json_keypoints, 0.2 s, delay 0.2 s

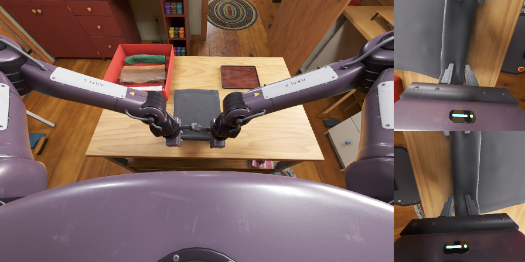R 368 -65 21, 26 14 -96, 97 0 26, 28. L 376 77 19, 26 -14 -95, -96 -1 -27, 27. Base. Head 0 63. Camera 98 0 604, 46 0 -89, 0 -100 0
{"right": {"points": [337.2, -82.3, 135.2, 345.2, -65.0, 14.4, 391.2, -65.0, 26.8]}, "left": {"points": [344.1, 94.1, 133.8, 353.0, 77.2, 13.0, 398.4, 77.6, 25.5]}, "base": [0.0, 0.0, 0.000], "head": [-0.001, 1.100]}

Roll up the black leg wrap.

{"right": {"points": [334.3, -82.2, 133.8, 345.7, -64.9, 13.9, 384.3, -64.9, 24.2]}, "left": {"points": [341.5, 94.2, 132.2, 352.6, 77.2, 12.1, 392.6, 77.5, 22.9]}, "base": [0.1, 0.1, 0.000], "head": [0.000, 1.099]}
